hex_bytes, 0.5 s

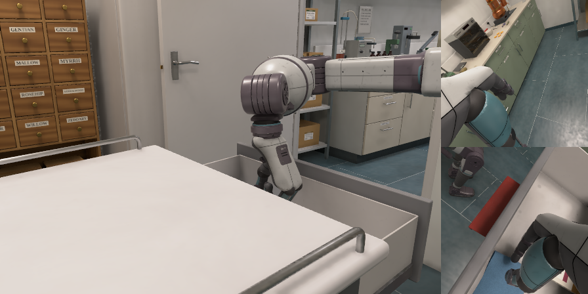R 97 365 778, -32 86 39, 54 51 -67, 5, tips 22 39 153, 23 77 155, 9 54 93. L 583 -19 278, 0 100 0, 20 0 98, 119, tips 22 14 152, 30 -130 154, 6 -130 154. Camera 1156, 0 29 96, 100 1 0

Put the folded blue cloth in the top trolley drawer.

7FB572382800800800DB77FE7928007FA870804800800800800800800800800800000800800800800800800800800800
